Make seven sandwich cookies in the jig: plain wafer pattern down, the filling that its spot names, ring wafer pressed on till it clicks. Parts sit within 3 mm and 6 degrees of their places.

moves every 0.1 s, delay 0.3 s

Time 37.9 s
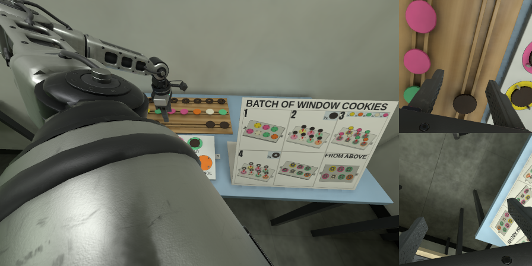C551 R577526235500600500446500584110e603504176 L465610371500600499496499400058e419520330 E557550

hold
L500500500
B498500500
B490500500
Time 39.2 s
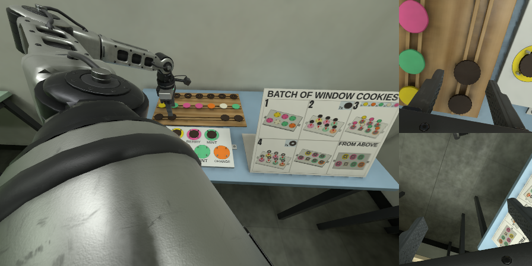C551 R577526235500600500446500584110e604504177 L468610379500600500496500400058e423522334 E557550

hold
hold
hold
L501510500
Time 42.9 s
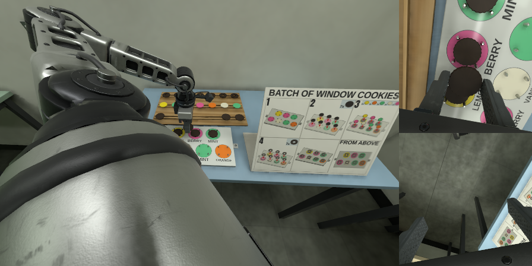C551 R577526235500600500446500584110e603504176 L491610349500600500496500400043e426523337 E557550

L520512472
L512515483
L505511492
hold
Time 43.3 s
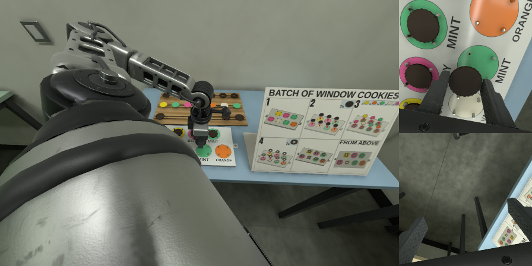C551 R577526235500600500446500584110e603504176 L503612332500600500496500400043e436530344 E557550

hold
hold
L500504501
L500509501
L500510500
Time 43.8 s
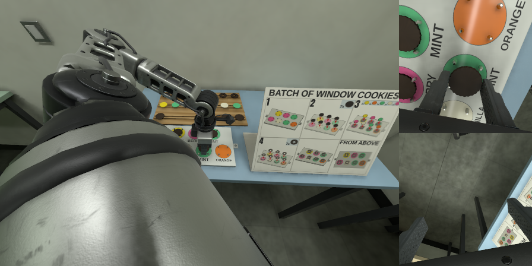C551 R577526235500600500446500584110e603504176 L505616329500600500496500400043e441534346 E557550

L500508500
L500506500
L500504500
L500502500
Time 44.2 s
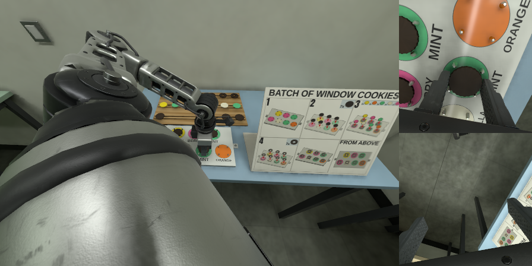C551 R577526235500600500446500584110e603504176 L505619329500600500496500400043e442535347 E557550

hold
hold
L500501500500500500515
hold
hold
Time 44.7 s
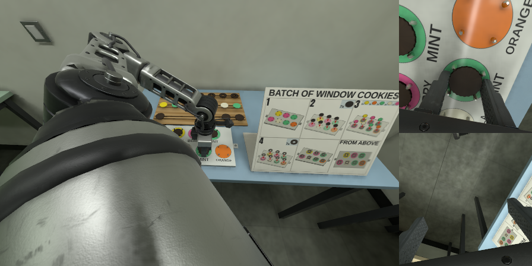C551 R577526235500600500446500584110e603504176 L505620329500600500496500400043e442535347 E557550

hold
hold
hold
L501490503
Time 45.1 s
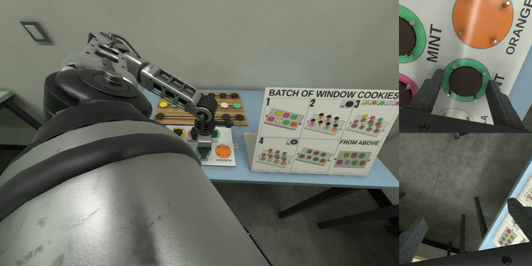C551 R577526235500600500446500584110e603504176 L505620329500600500496500400058e442535347 E557550

L504480507
L511476519
L518479530
L523487537e514499507
L525495540
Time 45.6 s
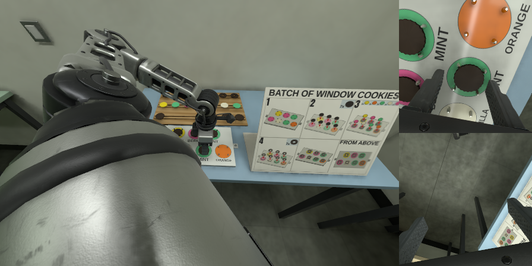C551 R577526235500600500446500584110e603504176 L507615332500600500496500400058e441534347 E557550

L525498542
L525500542
L525500542
L525500541
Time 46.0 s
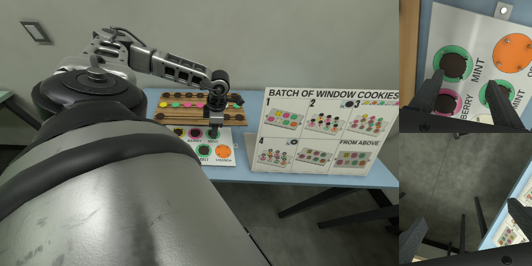C551 R577526235500600500446500584110e603504176 L517610348500600500496500400058e446534349 E557550

L524502540
L523504537
L517507528
L511509519
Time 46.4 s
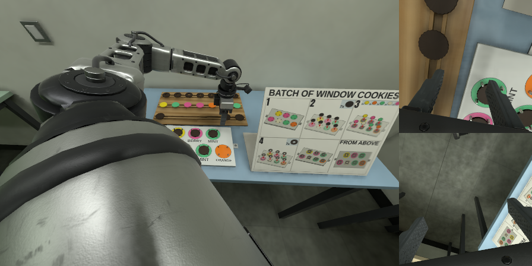C551 R577526235500600500446500584110e603504176 L528610366500600499496499400058e458537352 E557550

L505507510
hold
hold
hold
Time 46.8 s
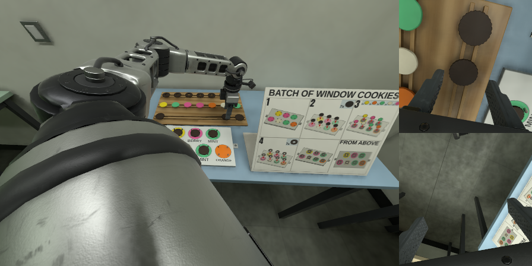C551 R577526235500600500446500584110e603504176 L534613377500600499496499400058e469540353 E557550

L499507500
L499513500
L499513500
L500510500
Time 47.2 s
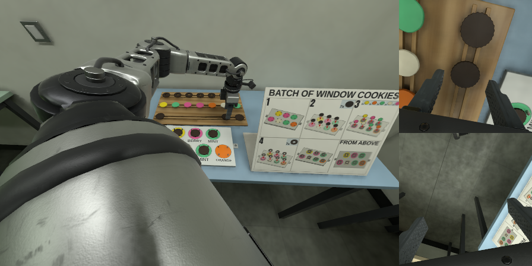C551 R577526235500600500446500584110e603504176 L534614378500600500496500400058e469540353 E557550

L500506500
L500503500
L500502500
hold
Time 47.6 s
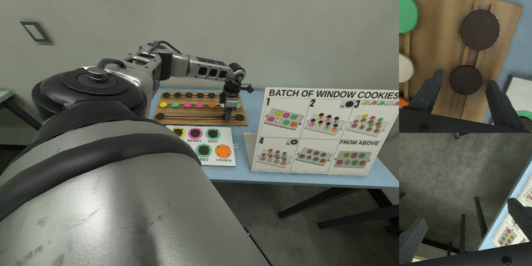C551 R577526235500600500446500584110e603504176 L534619378500600500496500400058e470542352 E557550

hold
L500500500500500500480
hold
hold
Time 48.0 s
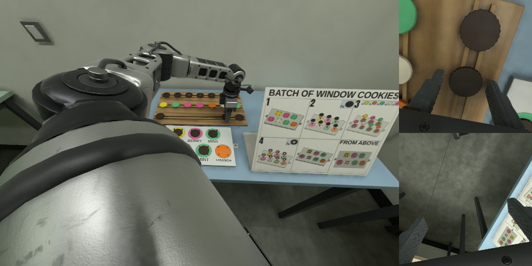C551 R577526235500600500446500584110e603504176 L534619378500600500496500400058e470543352 E557550

hold
L500500500500500500494
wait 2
L497489497
L492479493
L483478483
L473483473
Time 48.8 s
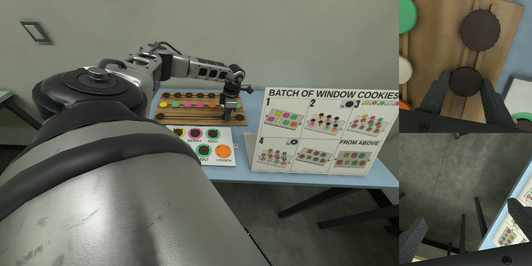C551 R577526235500600500446500584110e603504176 L534619378500600500496500400043e470543352 E557550

L467490468
L465496466
L465499465
L464500465
